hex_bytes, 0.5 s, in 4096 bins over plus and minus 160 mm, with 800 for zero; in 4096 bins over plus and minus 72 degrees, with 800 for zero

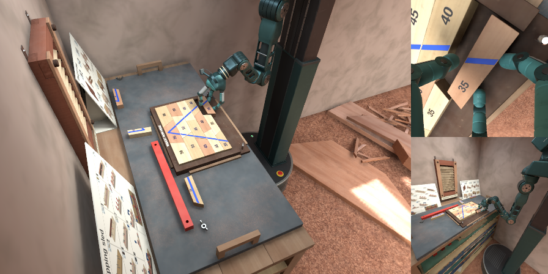R 18 807 998, -32 94 -13, 87 35 36, 57, tips 0 -37 153, 32 19 153, -31 18 152. Base. Camera 872, 0 72 69, 100 -1 0

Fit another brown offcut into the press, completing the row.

8216D886D8008008009C9800800800800800800800800800800800800
